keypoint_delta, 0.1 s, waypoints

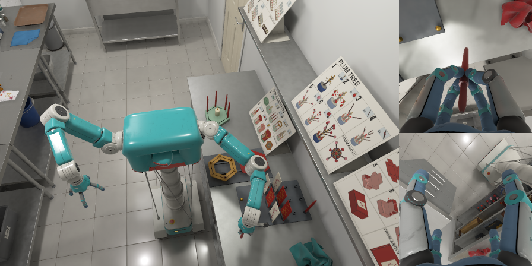R -540 1167 500, 0 100 0, 99 0 17, 126, tips 0 -73 123, 72 0 123, 0 72 123, -72 0 123. L 231 1349 372, 0 100 -1, 63 0 -77, 7, tips 0 9 123, 12 0 123, 0 -12 124, -9 0 122. Base. Camera 2451, 0 81 59, 100 0 0

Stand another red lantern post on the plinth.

R500500501500499500500499500 L499499501497501506506501495t501483490i475498483m502527482r521498486 B458500500
